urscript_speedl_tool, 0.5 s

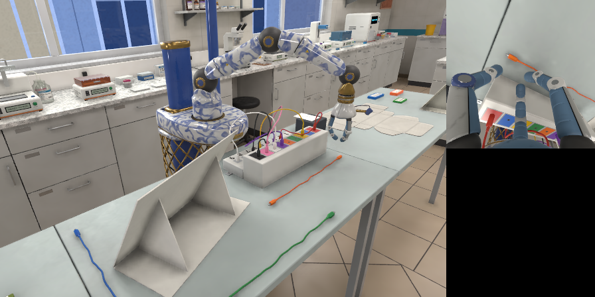R 461 482 1096, -1 100 -1, -74 -1 -68, 34, tips 0 -43 147, 14 8 147, -14 8 146. Base. Camera 593, -2 42 91, 100 4 0

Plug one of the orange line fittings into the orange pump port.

speedl(in_tool([0.000, -0.001, 0.039, 0.00, 0.00, 0.00]), a=5)
rq_move(195)
set_thumb([0.000, 0.000, 0.000])
set_index([0.000, 0.000, 0.000])
set_middle([0.000, 0.000, 0.000])
set_base([0.000, 0.000, 0.000])
